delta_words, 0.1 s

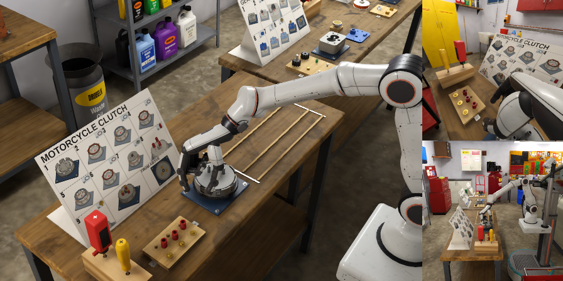R -33 1000 972, -6 88 -47, -99 1 14, 25, tips 21 34 176, 21 100 178, 9 61 106, -14 57 93, -30 55 85. Base. Camera 1108, 0 65 76, 100 0 0

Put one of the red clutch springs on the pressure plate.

R left 16 down 13 near 28 tipnear 8 tipleft 1 close 1t500500500i500500499m500500500r500500500l500500499 B500500500
